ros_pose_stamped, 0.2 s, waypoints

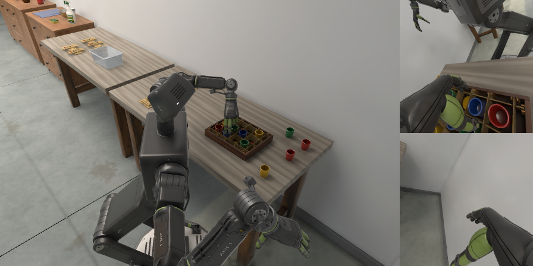R 348 -431 292, 0 0 -100, 100 0 0, 96, tips 15 -12 123, 21 106 124, 4 106 125, -13 107 122, -28 104 102. L 314 378 103, 0 -1 -100, 10 100 -1, 73, tips 15 -3 125, 24 -90 125, 6 -91 125, -10 -41 66, -21 -39 60. Base. Camera 111 -837 1012, 3 79 -62, 100 -5 0
right_pose: {position: {x: 0.3485, y: -0.4305, z: 0.2921}, orientation: {x: -0.707, y: -0.707, z: 0.000, w: 0.000}}
right_gripper: {position: 0.0960}
right_thumb: {thumb_x: 0.0150, thumb_y: -0.0120, thumb_z: 0.1231}
right_index: {index_x: 0.0211, index_y: 0.1056, index_z: 0.1242}
right_middle: {middle_x: 0.0039, middle_y: 0.1063, middle_z: 0.1253}
right_ring: {ring_x: -0.0125, ring_y: 0.1067, ring_z: 0.1216}
right_little: {little_x: -0.0281, little_y: 0.1044, little_z: 0.1022}
left_pose: {position: {x: 0.3143, y: 0.3776, z: 0.1033}, orientation: {x: -0.048, y: -0.999, z: 0.003, w: 0.000}}
left_gripper: {position: 0.0727}
left_thumb: {thumb_x: 0.0146, thumb_y: -0.0029, thumb_z: 0.1247}
left_index: {index_x: 0.0236, index_y: -0.0904, index_z: 0.1253}
left_middle: {middle_x: 0.0061, middle_y: -0.0908, middle_z: 0.1253}
left_ring: {ring_x: -0.0096, ring_y: -0.0408, ring_z: 0.0663}
left_little: {little_x: -0.0213, little_y: -0.0393, little_z: 0.0598}
base: {forward: 0.0000, left: 0.0000, turn_left: 0.000}

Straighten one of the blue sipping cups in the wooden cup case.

right_pose: {position: {x: 0.3486, y: -0.4303, z: 0.2921}, orientation: {x: -0.707, y: -0.707, z: 0.000, w: 0.000}}
left_pose: {position: {x: 0.3169, y: 0.3815, z: 0.0745}, orientation: {x: -0.047, y: -0.999, z: 0.003, w: 0.000}}
left_gripper: {position: 0.0373}
left_thumb: {thumb_x: 0.0152, thumb_y: -0.0209, thumb_z: 0.1246}
left_index: {index_x: 0.0235, index_y: -0.0750, index_z: 0.1258}
left_middle: {middle_x: 0.0060, middle_y: -0.0696, middle_z: 0.1258}
left_ring: {ring_x: -0.0096, ring_y: -0.0408, ring_z: 0.0658}
left_little: {little_x: -0.0212, little_y: -0.0393, little_z: 0.0599}
base: {forward: -0.0003, left: 0.0004, turn_left: 0.000}
